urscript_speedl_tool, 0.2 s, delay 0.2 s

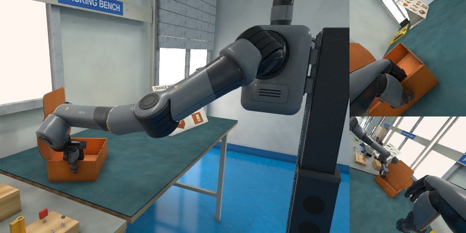R 119 177 1262, -39 91 -16, -85 -42 -32, 52, tips 17 12 124, 27 81 124, 6 81 125, -13 40 67. L -339 427 885, -2 99 13, -1 13 -99, 4, tips 18 -38 123, 25 -59 125, 6 -58 123, -14 -43 56. Base. Camera 1299, 1 24 97, 100 -4 0

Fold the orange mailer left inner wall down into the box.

speedl(in_tool([0.000, 0.000, 0.000, 0.00, 0.00, 0.00]), a=5) # right
rq_move(116) # right
set_thumb([0.000, 0.000, 0.000]) # right
set_index([0.000, 0.000, 0.000]) # right
set_middle([0.000, 0.000, 0.000]) # right
set_ring([0.000, 0.000, 0.000]) # right
speedl(in_tool([0.000, 0.000, 0.000, 0.00, 0.00, 0.00]), a=5) # left
rq_move(230) # left
set_thumb([0.000, 0.006, 0.001]) # left
set_index([0.000, -0.009, 0.002]) # left
set_middle([0.000, -0.008, 0.002]) # left
set_ring([0.000, 0.000, 0.000]) # left
set_base([0.000, 0.000, 0.00])
